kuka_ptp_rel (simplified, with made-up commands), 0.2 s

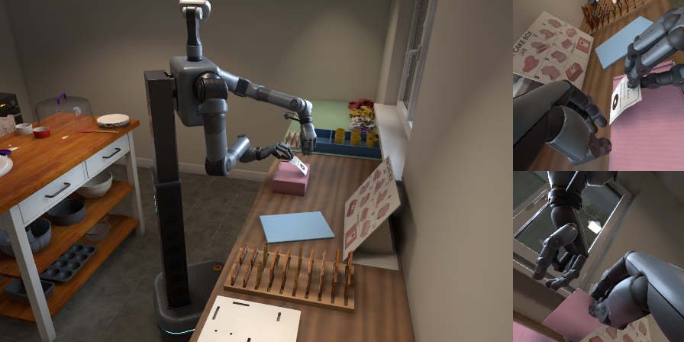R joints -3 12 -55 100 83 92 -85, 466 -101 153, 75 -50 -43, 31 -31 90, 0, tips 17 41 123, 24 53 124, 6 55 124, -13 52 121. L joints 59 26 -64 79 86 -59 -40, 559 -70 155, -1 3 -100, 5 100 3, 16, tips 16 -31 124, 25 -63 124, 6 -63 125, -13 -40 67. Torso joints 841. Base. Camera -268 -1627 891, 31 84 -44, 94 -34 2

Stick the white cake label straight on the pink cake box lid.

R: PTP_REL {A1 -0.06, A2 0.06, A3 -0.05, A4 -0.02, A5 -0.10, A6 0.05, A7 0.09}
L: PTP_REL {A1 -0.14, A2 0.33, A3 0.03, A4 0.52, A5 -0.08, A6 0.05, A7 0.17}
